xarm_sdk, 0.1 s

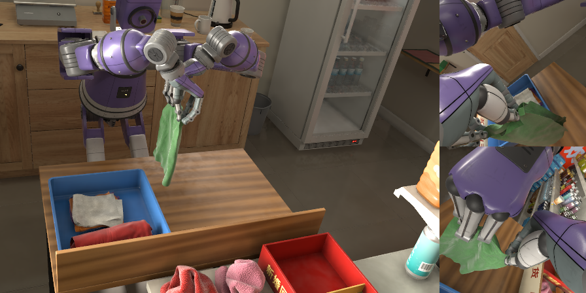R 585 32 318, 8 -10 -99, 1 99 -10, 0, tips 15 40 125, 19 53 126, 4 49 126, -13 47 122. L 495 35 321, 9 -10 -99, 1 99 -10, 0, tips 12 -37 125, 17 -50 125, 4 -52 126, -12 -47 122. Base. Camera 1634 -404 927, -75 41 -52, 39 91 16
right.set_servo_cartesian([585.5, 31.8, 317.6, -174.0, 4.7, 179.8])
right.set_gripper_position(0)
right.move_thumb(14.9, 39.5, 125.4)
right.move_index(19.5, 52.5, 126.2)
right.move_middle(4.2, 49.0, 126.2)
right.move_ring(-12.9, 46.7, 121.9)
left.set_servo_cartesian([495.4, 35.2, 321.5, -174.1, 5.1, 179.9])
left.set_gripper_position(0)
left.move_thumb(11.8, -36.7, 125.4)
left.move_index(17.0, -50.5, 125.4)
left.move_middle(4.2, -51.9, 126.0)
left.move_ring(-12.4, -47.2, 121.7)
base.move(0.0, 0.0, 0.0)

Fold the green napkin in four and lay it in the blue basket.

right.move_thumb(17.2, 63.2, 115.6)
right.move_index(19.5, 38.0, 120.8)
right.move_middle(4.8, 41.0, 122.1)
right.move_ring(-12.8, 47.4, 121.1)
left.set_servo_cartesian([495.4, 35.3, 321.5, -174.1, 5.1, 179.9])
left.move_thumb(17.2, -63.0, 115.1)
left.move_index(19.2, -36.4, 119.7)
left.move_middle(4.7, -43.5, 121.9)
left.move_ring(-12.4, -47.1, 121.7)
base.move(0.0, 0.1, 0.0)
